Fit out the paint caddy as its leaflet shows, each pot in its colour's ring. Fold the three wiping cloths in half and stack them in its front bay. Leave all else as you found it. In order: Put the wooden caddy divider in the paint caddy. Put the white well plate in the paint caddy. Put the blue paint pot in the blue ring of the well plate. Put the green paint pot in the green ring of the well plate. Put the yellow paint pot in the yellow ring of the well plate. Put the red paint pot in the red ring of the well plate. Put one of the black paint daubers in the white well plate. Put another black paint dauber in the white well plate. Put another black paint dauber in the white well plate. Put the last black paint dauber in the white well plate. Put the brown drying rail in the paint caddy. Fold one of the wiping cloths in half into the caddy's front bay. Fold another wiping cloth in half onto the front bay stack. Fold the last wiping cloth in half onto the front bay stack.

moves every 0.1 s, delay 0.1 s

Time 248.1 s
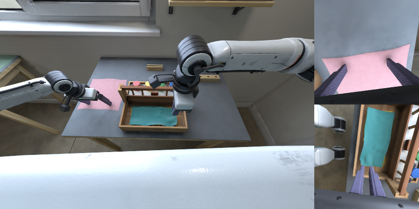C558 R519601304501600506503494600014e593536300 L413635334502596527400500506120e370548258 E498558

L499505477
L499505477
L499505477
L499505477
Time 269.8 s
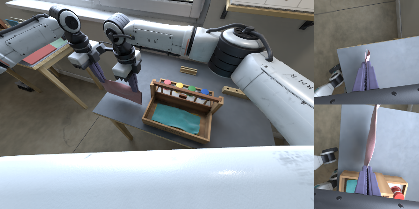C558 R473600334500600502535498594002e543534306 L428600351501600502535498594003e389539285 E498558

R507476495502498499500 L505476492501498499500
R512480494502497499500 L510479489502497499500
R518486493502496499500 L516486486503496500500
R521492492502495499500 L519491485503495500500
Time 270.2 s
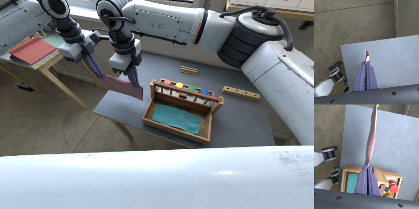C558 R477590332501600505531495595002e549529307 L432591347502600505531495595003e387537283 E498558

R524496492503495499500 L521495484502495499500
R525499491503495499500 L522499484502496499500
R525501491502495499500 L523501484503496499500
R524501492502496499500 L523500484503495499500
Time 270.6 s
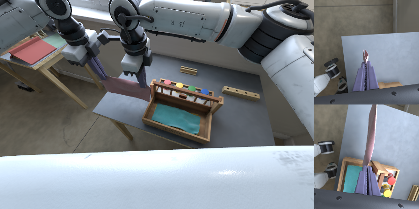C558 R488589328501599510523490597002e562528307 L441589340502599510524490596003e386537283 E498558

R524500492503496499500 L523500484503495499500e502498502
R524500492503495499500 L523500485502495499500
R524500492502495499500 L523500485502495499500
R524500492502495499500 L523500484503496499500
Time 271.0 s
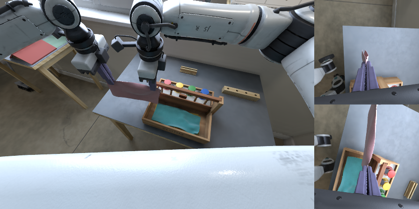C558 R498589325501599515516485597002e574528306 L451588333502599515516485598003e388537284 E498558

R524500492503495499500 L523500484503496499500
R523500492503496499500 L522500484503495499500
R522500492502496499500 L521501485502495500500
R521500493502496499500 L520501486502496500500
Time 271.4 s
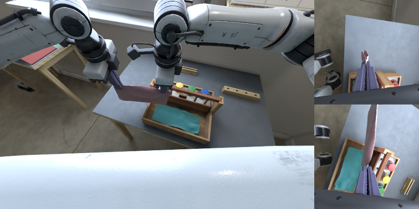C558 R509589321501598520509480598002e585528303 L461588325502598520509480598003e392537288 E498558

R519500494502496499500 L518500488502497499500
R516500495502497499500 L516500489502497499500
R512499496502497499500 L513500491502497499500
R510500496 L510500493
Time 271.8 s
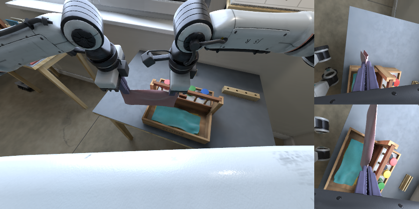C558 R517589318500597523504477597002e592528300 L469589320501597523504477597003e396537291 E498558

R506500498500499500500 L506500496500499500500
hold
R500500500
hold
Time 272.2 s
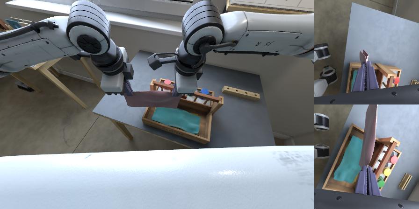C558 R519588318500597524502476597002e594528299 L471589319501597524502476597003e398537292 E498558

hold
hold
hold
hold
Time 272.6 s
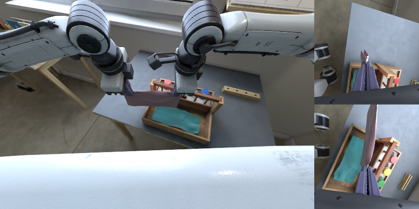C558 R519588317500597524502476597002e594528300 L471589319501597524502476597003e398537292 E498558

hold
hold
hold
hold
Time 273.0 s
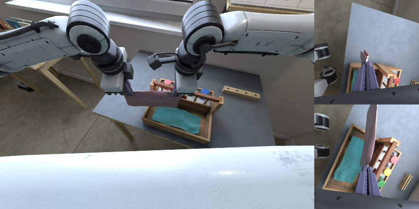C558 R519588317500597524502476597002e594528300 L471589319501597524502476597003e398537292 E498558

B500500497
B500500486
B500500470
R501500500 B500500454
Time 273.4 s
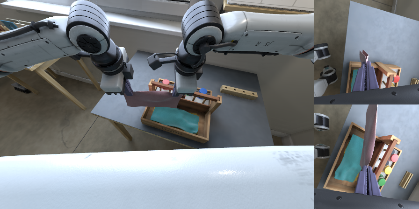C558 R519588317500597524502476597002e594528300 L471589319501597524502476597003e398537292 E498558

R502500500 L501500500 B500500443
L501500500 B500500438
L501500500501500500500 B500500440
B500500447
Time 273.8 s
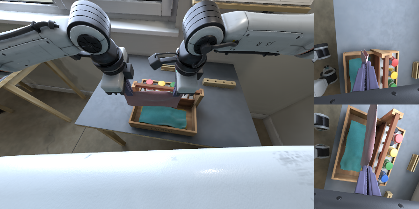C558 R519588317500597524502476597002e594528299 L472589319501597524502476597003e398537292 E498558

B500500458
L499500500 B500500474
R499500500
R498500500 L498500499
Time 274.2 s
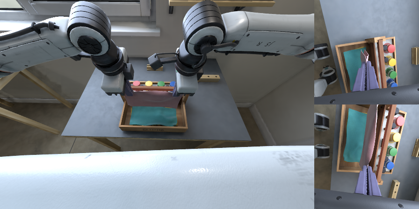C558 R519589317500597524502476597002e594528299 L471589319501597524502476597003e397537292 E498558

hold
L500500500
hold
hold
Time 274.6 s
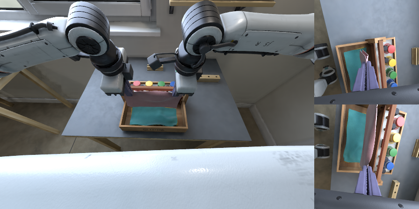C558 R519589317500597524502476597002e594528300 L471589318501597524502475597003e397537291 E498558

hold
hold
hold
hold
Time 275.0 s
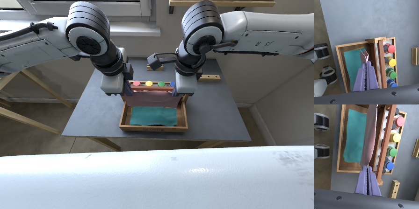C558 R519589317500597524502476597002e594528300 L471589318501597524502475597003e397537291 E498558

hold
hold
hold
hold
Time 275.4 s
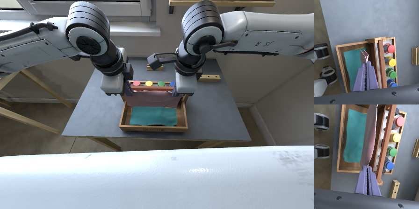C558 R519589317500597524502476597002e594528300 L471589318501597525502475597003e397537291 E498558

hold
R500501501501500500500 L500501501
R500504503504500500500 L500504503504500500500
R501508506507501499500 L501508506507500500500
R501510507509501499500 L501510507509500500500
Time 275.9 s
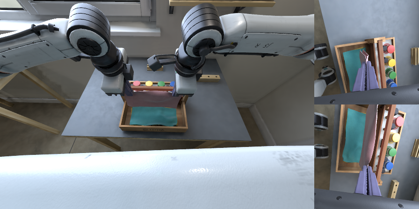C558 R519590319500596528502472596002e593529300 L471590319501596528502472596003e397538291 E498558

R501510507510500500500 L501510508509501500500
R501510507510500500500 L501510508509501500500
R501509508509501500500 L501509509509500500500
R501510508508501500500 L501510509509500500500
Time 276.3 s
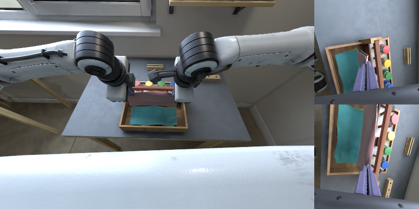C558 R519594322501591541503459591002e593531300 L472594323501591541503459591003e396541291 E498558

R500510508508500500500 L500510509508500500500
R500509508507500500500 L500509509507500500500
R500509508505500500500 L501509508505500500500
R500510507504500500500 L501510507504500499500
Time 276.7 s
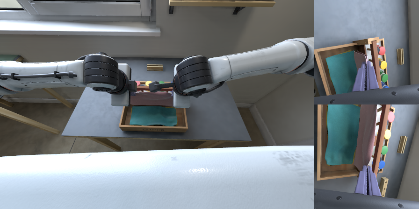C558 R520599325502586551503449586002e593534300 L472599327501586551503449586003e396545290 E498558

R500511506503500500500 L500510506503500500500
R500511504502500500500 L500511504502501500500
R500511502 L500512502
R500512499 L499511499
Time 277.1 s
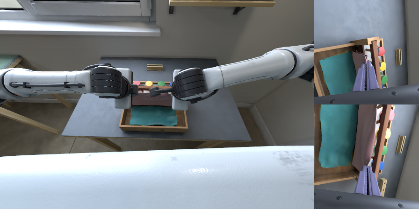C558 R520603328502584554503446584002e592537300 L472604329502584554503446584003e396548289 E498558

R500511496 L500511495
R500510493 L500510493
R500510492 L500509492
R500509491 L500509492499499500500
